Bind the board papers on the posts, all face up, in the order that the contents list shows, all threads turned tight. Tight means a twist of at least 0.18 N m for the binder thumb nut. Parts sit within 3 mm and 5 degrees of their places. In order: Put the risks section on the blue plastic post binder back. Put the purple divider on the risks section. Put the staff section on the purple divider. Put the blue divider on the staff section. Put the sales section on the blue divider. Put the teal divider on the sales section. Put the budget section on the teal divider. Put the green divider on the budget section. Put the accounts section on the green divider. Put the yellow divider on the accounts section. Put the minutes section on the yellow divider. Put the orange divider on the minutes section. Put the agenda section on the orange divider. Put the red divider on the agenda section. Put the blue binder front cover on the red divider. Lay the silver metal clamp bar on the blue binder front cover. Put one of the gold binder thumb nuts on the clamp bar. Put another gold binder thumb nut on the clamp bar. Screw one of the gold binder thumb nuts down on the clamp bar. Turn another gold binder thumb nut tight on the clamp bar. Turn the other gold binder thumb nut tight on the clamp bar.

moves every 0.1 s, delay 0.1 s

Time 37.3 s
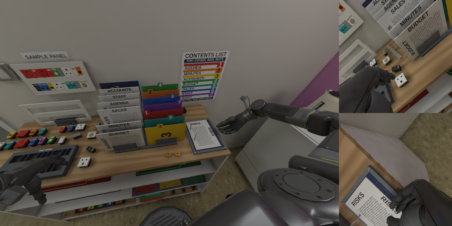C542 R580629364405528486524594523014t515532624i521560626m503561625r487561621l472564609e624558293 L404610286500600500507500400096t515512623i521394624m504394625r487393622l472396602e370559191

R481468503509492493500
R472468504513489490500
R467469504515488489500
R464468503516487488500
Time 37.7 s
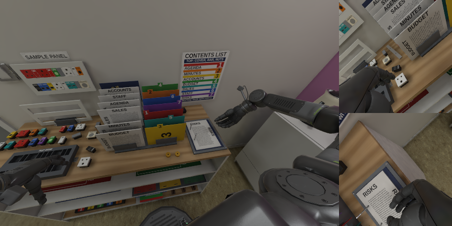C542 R572617365410540480530587539014t515532624i521561626m503561625r487561621l472564609e626555291 L404610286500600500507500400096t515512623i521394624m504394625r487393622l472396602e370559191

R463468503516487488500
R463469503516486488500
R463469503516486489500
R463469503516487489500
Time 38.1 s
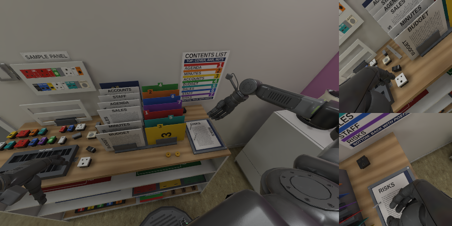C542 R559606366423559476534570563014t515532624i521561626m503561625r487561621l472564609e625555292 L404610286500600500507500400096t515512623i521394624m504394625r487393622l472396602e370559191

R463470503516487488500
R463470502516487488500e487504523
R463470502515487488500e485501525
R463470502516487488500
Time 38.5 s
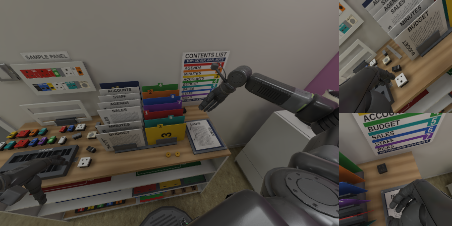C542 R545595367439576478531548582014t515532624i521561626m503561625r487561621l472564609e621558299 L404611286500600500507500400096t515512623i521394624m504394625r487393622l472396602e370559191

R463471501516486488500
R463474501516486488500
R463478501516486489500
R463484501516487489500
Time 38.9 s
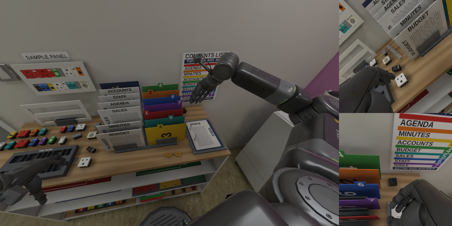C542 R531584368457589487520524595014t515532624i521561626m503561625r487561621l472564609e613558310 L404611286500600500507500400096t515512623i521394624m504394625r487393622l472396602e370559191

R464490500515487488500
R464495501515487488500
R464497501516487488500e473498521
R465498500516487488500e473496519
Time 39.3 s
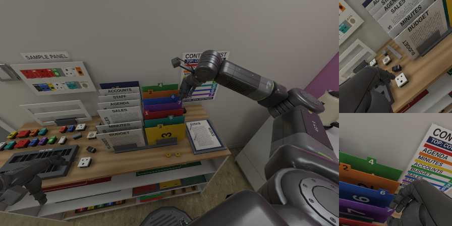C542 R517581369474596500504501600014t515532624i521561626m503561625r487561621l472564609e603558320 L405611286500600500507500400096t515512623i521394624m504394625r487393622l472396602e370559191

R465498500516486488500
R465499500516487489500
R466500500515487489500
R471503499513489491500
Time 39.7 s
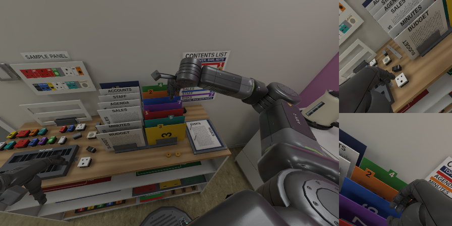C542 R503580370488598519484480597014t515532624i521561626m503561625r487561621l472564609e592557328 L405610286500600500507500400096t515512623i521394624m504394625r487393622l472396602e370559191

R478508500510491493500
R486511500507494495500
R494510500
R499507499
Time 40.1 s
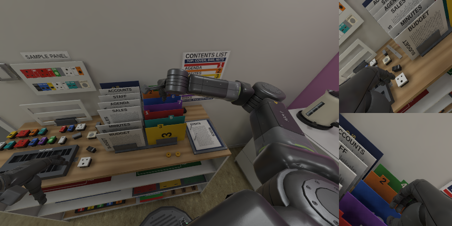C542 R495583371495595530471470591014t515532624i521561626m503561625r487561621l472564609e584558332 L405610286500600500507500400096t515512623i521394624m504394625r487393622l472396602e370559191

hold
hold
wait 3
R502500500
R503500500
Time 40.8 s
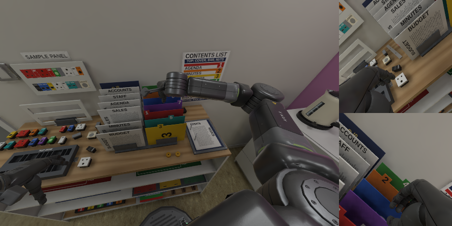C542 R495585371495595530471470591014t515532624i521561626m503561625r487561621l472564609e584559332 L405610286500600500507500400096t515512623i521394624m504394625r487393622l472396602e370559191

hold
hold
hold
R500502500
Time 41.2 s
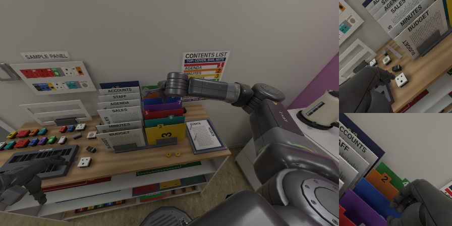C542 R496585371495595530471470591014t515532624i521561626m503561625r487561621l472564609e584559331 L405610286500600500507500400096t515512623i521394624m504394625r487393622l472396602e370559191

R501506500
R501512500
R501516499
R501518499
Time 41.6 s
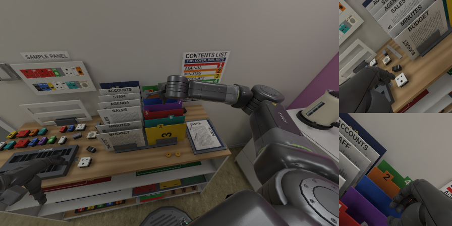C542 R496588371495595530471470591014t515532624i521561626m503561625r487561621l472564609e584560331 L405610286500600500507500400096t515512623i521394624m504394625r487393622l472396602e370559191

R501517499t500503500i500496500m501497500r500497500l500496500
R501513500t500505500i500494500m501495500r500495500l500494500e502503499
R501508500t500505500i500494500m500494500r500495500l500494500
R501503500t500505500i500493500m500494500r500495500l500494500
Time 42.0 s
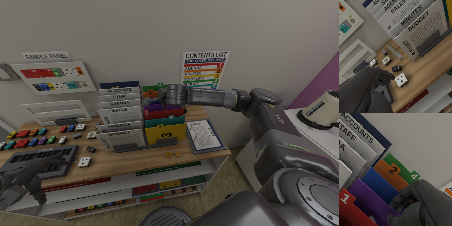C542 R496595371495595530471470591006t515536625i521557626m504558626r487558622l472559610e585563331 L405610286500600500507500400096t515512623i521394624m504394625r487393622l472396602e370559191

Rt500505500m500494500r500495500l500495500
Rr500495500
Rt502514495i499490496m500497498r500493500l501495500
Rt504529486i498482492m500494496
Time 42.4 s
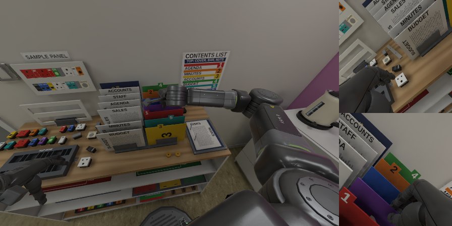C542 R496595371495595530471470591000t515538625i521554627m504552626r487552622l472553610e585563331 L405610286500600500507500400096t515512623i521394624m504394625r487393622l472396602e370559191

Rt506538477i498477488m501491494
Rt505536478r502493496
R500497500t505536479i498475488m501489494r502491496l500499499
R500495500r502492496
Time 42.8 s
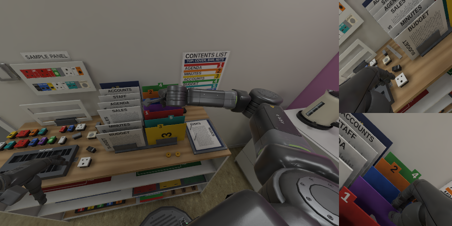C542 R496595371495595530471470591000t516542623i520553626m505552625r487550622l473550610e585563331 L405611286500600500507500400096t515512623i521394624m504394625r487393622l472396602e370559191

R500489500499500500500
R501483500496500500500
R501475501493500499500
R500468502489500498500
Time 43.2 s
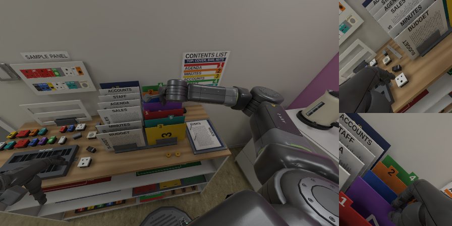C542 R496591371495596526471474592000t516541624i521552626m506551625r487549622l473549609e585562331 L405610286500600500507500400096t515512623i521394624m504394625r487393622l472396602e370559191

R500459502488500498500
R500450501490500498500e487473505
R502443500493501499500t504536479i498475487m499491495r501495498e487470504
R504440500495502501500e490469501
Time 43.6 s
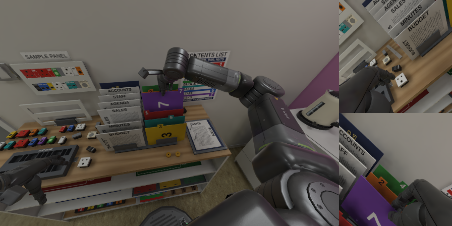C542 R496574371498599512470488595000t516541624i521553626m506550624r488547621l473549609e581553333 L405610285500600500507500400096t515512623i521394624m504394625r487393622l472396602e370559190

R511447499494505503500
R519458499492508506500t503536479m501492496
R527475499489512508500
R533487500486515510500
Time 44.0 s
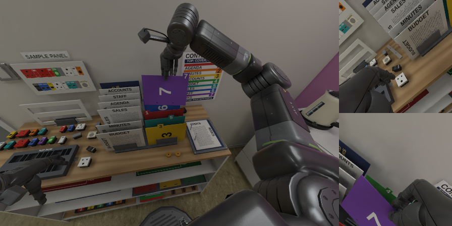C542 R501555370493600503478496598000t516541624i521553626m505550624r488547621l473549609e579543333 L405610286500600500507500400096t515512623i521394624m504394625r487393622l472396602e371559191

R536497499484516511500
R537502499484516511500
R537506498484516511500
R537509498484517511500
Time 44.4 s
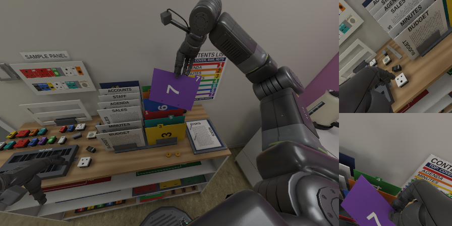C542 R514553369476596485499515599000t516541624i521553626m506550625r488547621l473549609e587545329 L405610285500600500507500400096t515512623i521394624m504394625r487393622l472396602e370559191

R537513498484517511500
R537514498484516511500
R537516497484516511500
R537517497484516511500
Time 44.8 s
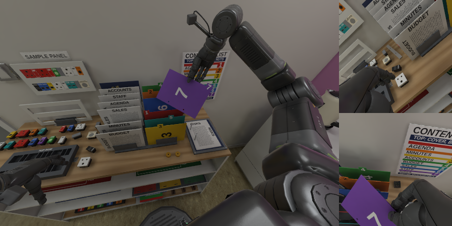C542 R528558367457586472517538591000t516541624i521553626m506550625r488547621l473549609e599550323 L405610285500600500507500400096t515512623i521394624m504394625r487393622l472396602e370559191

R536517497484516511500
R536517497483517511500
R536517497483517511500
R536518497484516511500t502536480m499493496r501495497
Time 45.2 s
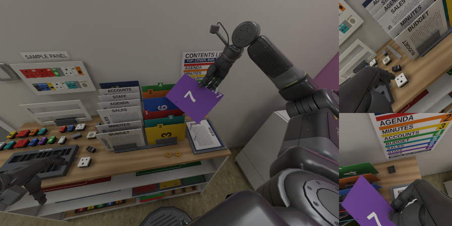C542 R541565366437570467529561574000t516541624i521553626m506550625r488547621l473549609e610554313 L404610285500600500507500400096t515512623i521394624m504394625r487393622l472396602e370559191

R536518496484516511500
R536518495484516511500
R535520496484516511500
R534524496485516510500
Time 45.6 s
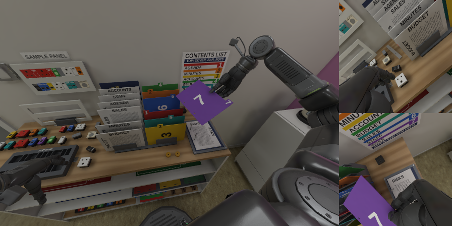C542 R555572364420551470532580551000t516541624i521553626m504550624r487546621l473549609e619555302 L404610285500600500507500400096t515512623i521394624m504394625r487393622l472396602e370559191

R531532496486515509500
R528542496487513508500
R523549497489511508500
R519550498491509506500t502536479i497474487m501494497
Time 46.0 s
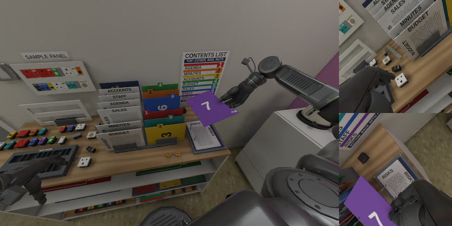C542 R567586363409535479528591529000t516541624i521553626m504550624r487546621l473549609e625554291 L404610286500600500507500400096t515512623i521394624m504394625r487393622l472396602e370559191

R514543498493507504500
R508529498496504502500
R504515499498502501500
hold
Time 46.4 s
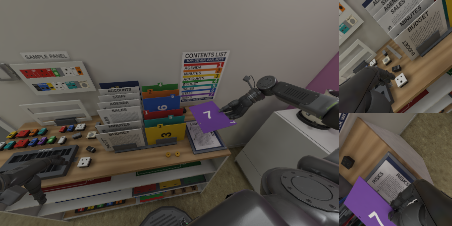C542 R572601362405528484525595519000t516541624i522553626m505550624r487547621l473549609e627553288 L404610285500600500507500400096t515512623i521394624m504394625r487393622l472396602e370559191

hold
hold
hold
R498499500
R497499501
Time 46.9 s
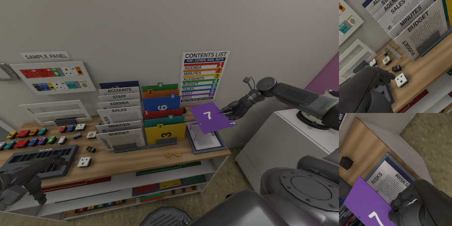C542 R573602362405528484525595518000t516541624i522553626m505550624r487547621l473549609e627553288 L404610286500600500507500400096t515512623i521394624m504394625r487393622l472396602e370559191

R497499501
hold
hold
R498503500
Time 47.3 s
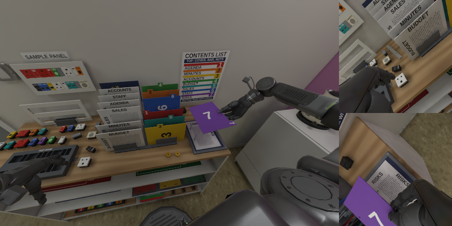C542 R572601363405528484525595518000t516541624i522553626m505550624r487547621l473549609e627553288 L404610286500600500507500400096t515512623i521394624m504394625r487393622l472396602e370559191

R497508500501501499500
R496515499502501498500
R495521499503501496500
R494524499503500496500m500495498
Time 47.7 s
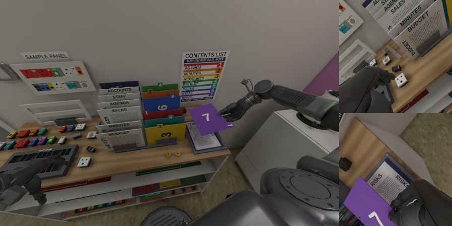C542 R571606362406530486527594520000t516541624i522553626m505550624r487547621l473549609e627553288 L404610286500600500507500400096t515512623i521394624m504394625r487393622l472396602e370559191

R494524500503500496500
R496518500502501497500
R497512500501501498500
R498506500
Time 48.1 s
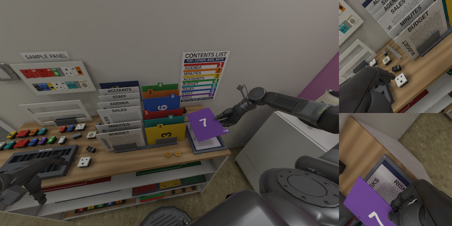C542 R570615362407535487531592523000t516541624i522553626m505551625r487547621l473549609e627554289 L404610286500600500507500400096t515512623i521394624m504394625r487393622l472396602e370559191

R498502500501500499500
hold
hold
R500502500
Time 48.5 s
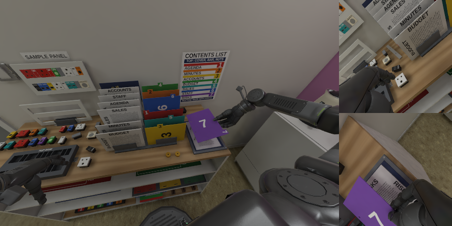C542 R569616362408536488533592524000t516541624i522553626m505551625r487547621l473549609e627554289 L404610286500600500507500400096t515512623i521394624m504394625r487393622l472396602e370559191

R500505500
R499506500
R499505500
R500503500t501536479r502494497
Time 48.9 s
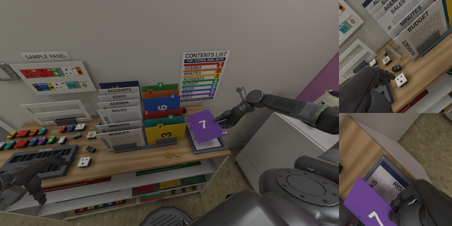C542 R569618362408536488533592524000t516541624i522553626m505551625r487547621l473549609e626554289 L404610286500600500507500400096t515512623i521394624m504394625r487393622l472396602e370559191

R502502501
R503501501
R503501501
R502502501500500501500
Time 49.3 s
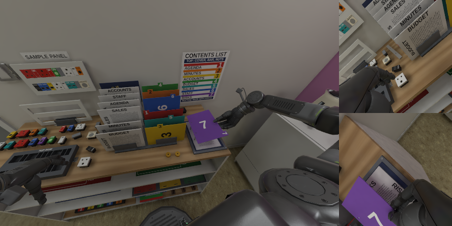C542 R570619362407536488532592524000t516541624i522553626m505551625r488547621l473549609e626554289 L404610286500600500507500400096t515512623i521394624m504394625r487393622l472396602e370559191

R500505500500500502500
R500509500500500505500
R500513500499500508500
R500515500499500509500
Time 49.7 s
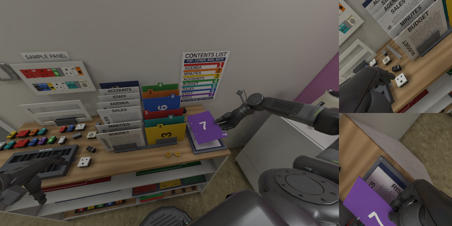C542 R571622362406531488528593524000t516541624i522553626m505551625r488547621l473549609e626555290 L404610286500600500507500400096t515512623i521394624m504394625r487393622l472396602e370559191

R500515500499500508500
R499513500500500506500
R499511500
R499507500500500501500
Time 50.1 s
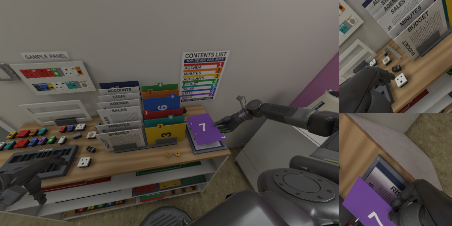C542 R571628362403522487518596523000t516541624i522553626m505551625r488547621l473549609e625557292 L404610286500600500507500400096t515512623i521394624m504394625r487393622l472396602e370559191

hold
hold
hold
R499500500
R499502500
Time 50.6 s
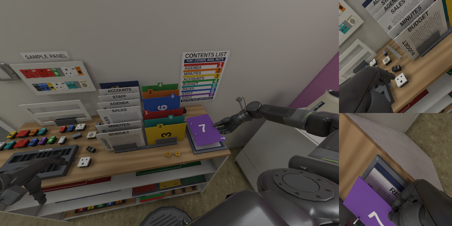C542 R571629362403521487518596523000t516541624i522553626m505551625r488547621l473549609e624558293 L404610286500600500507500400096t515512623i521394624m504394625r487393622l472396602e370559191

R500506500500500499500
R500508500500500497500
R499507500500500494500t501536480i496473486m500495498r501494497
R498505500501500492500t500528486i497479490m500496498r500496497
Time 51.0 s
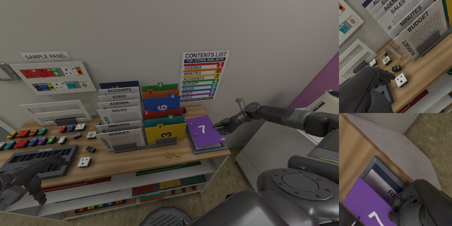C542 R571632362404524487520595523000t516541624i522553626m505551625r488547621l473549609e624559294 L404610286500600500507500400096t515512623i521394624m504394625r487393622l472396602e370559191

R497502500501500492500t499510496i499493497m500499499r500498499
R498500500501500494500t500499500i501500500m500501500r500501500
Rt500499500i501501500m500501500r500501500l500502500
Rt500499500i500502500m500502500r500502500l500503500
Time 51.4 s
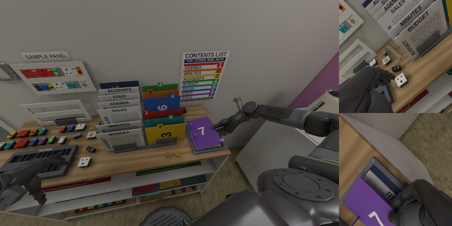C542 R571633362406533487529593524000t516539624i522554627m505552625r488548621l473549609e624558293 L404610286500600500507500400096t515512623i521394624m504394625r487393622l472396602e370559191

Rt500499500i500502500m500503500r501503500l500503500
Rt500495499i500507499m500507500r501508500l499507500
Rt499494500i499508499m500507500r500508500l500510500
Rt499496500i499505499r499509500l500508500
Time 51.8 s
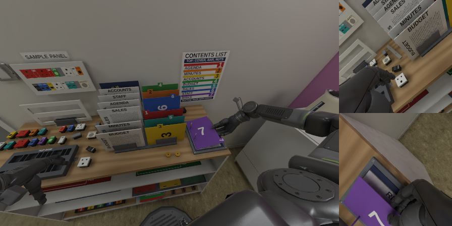C542 R571633362406533487529593524007t516536624i522559626m505557625r489554621l472555609e624558293 L404610286500600500507500400096t515512623i521394624m504394625r487393622l472396602e370559191

R499500500i499501500l500506501
hold
Ri500498500m499501500l500502500
R499500500
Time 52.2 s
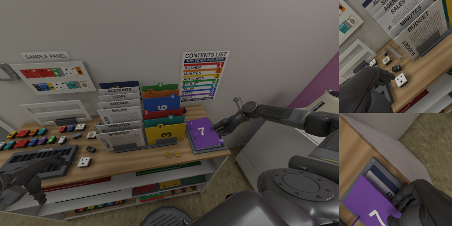C542 R571633362406533487529593524013t515533624i521562626m505560625r488561621l472563610e624558293 L404610286500600500507500400096t515512623i521394624m504394625r487393622l472396602e370559191

hold
hold
R502501500m500501501
R504502500
R508503501
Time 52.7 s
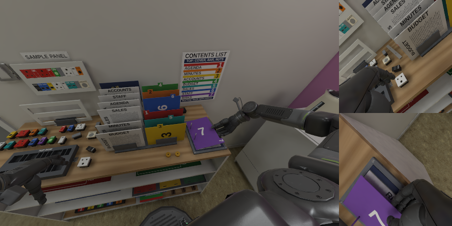C542 R571634362406533487529592524013t515533624i521561626m504560625r488561621l472563609e624558293 L404610286500600500507500400096t515512623i521394624m504394625r487393622l472396602e370559191

R512503502
R515502503
R515499503m500503500
R513491503
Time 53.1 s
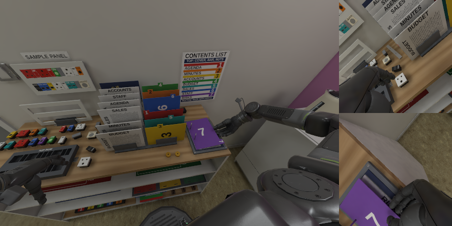C542 R576635363406533487529593524013t515533624i521561626m504559625r488561621l472563609e624559294 L404610286500600500507500400096t515512623i521394624m504394625r487393622l472396602e370559191

R510482503
R500472503502498498500m500499500
R488466503504496496500m500499500
R471460504508493494500
